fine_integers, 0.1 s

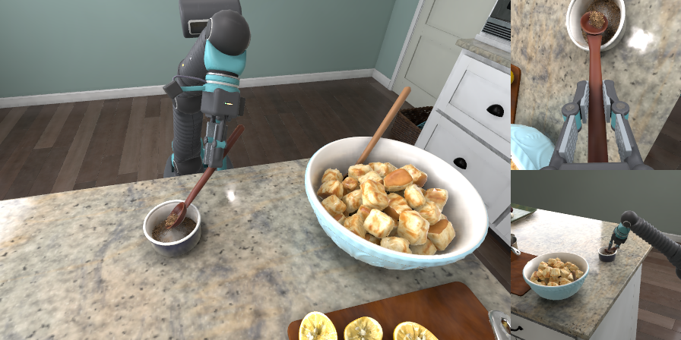R 596 88 1047, 45 -24 -86, -87 -33 -36, 16. Camera 1031 68 1401, -72 18 -67, 22 97 2
59557,8766,104743,-23695,17679,-8053,1606

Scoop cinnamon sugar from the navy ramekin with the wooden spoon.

59353,6984,105430,-21822,17524,-5925,0
